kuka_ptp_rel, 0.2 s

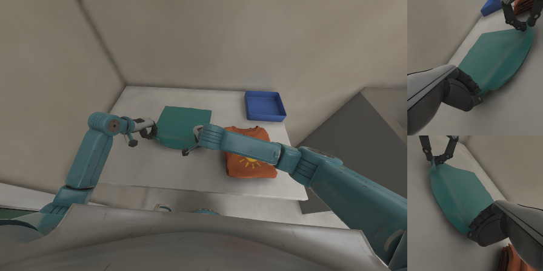R joints 52 11 -78 100 17 -80 62, 429 47 873, -2 -1 -100, 94 33 -2, 1, tips 16 41 123, 21 57 125, 4 58 124. L joints 9 26 -2 113 35 -78 -10, 448 273 879, -1 1 -100, -92 39 1, 0, tips 16 -42 122, 21 -57 124, 5 -57 124. Torso joints 358. Base. Head 5 56. Camera 122 6 1402, 56 4 -83, 8 -100 0

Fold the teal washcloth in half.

R: PTP_REL {A1 -0.66, A2 0.33, A3 -0.13, A4 2.78, A5 0.76, A6 -2.65, A7 0.15}
R: GRIP(0.0)
L: PTP_REL {A1 -3.94, A2 0.45, A3 0.97, A4 5.26, A5 -1.23, A6 -2.16, A7 3.02}
